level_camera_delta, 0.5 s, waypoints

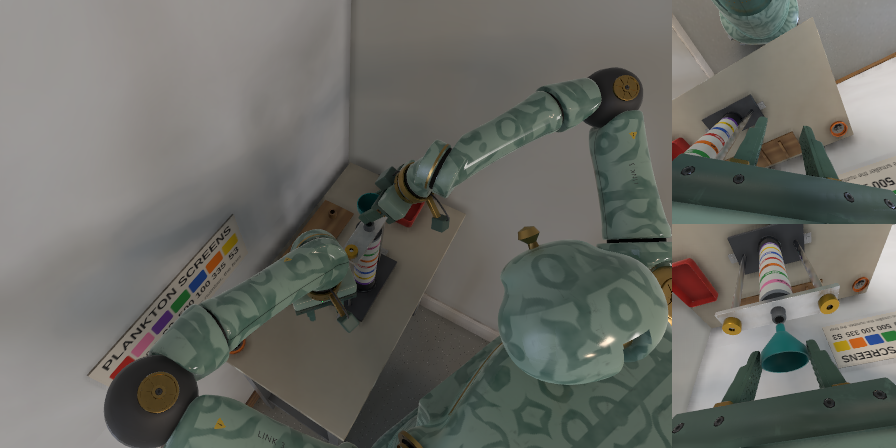R 66 693 499, -45 85 27, -52 0 -85, 55. L -32 778 315, 1 100 1, -95 1 -32, 42. Base. Camera 1051, -1 83 55, 100 1 0

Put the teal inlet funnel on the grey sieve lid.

R500529501500500500494 B500500500
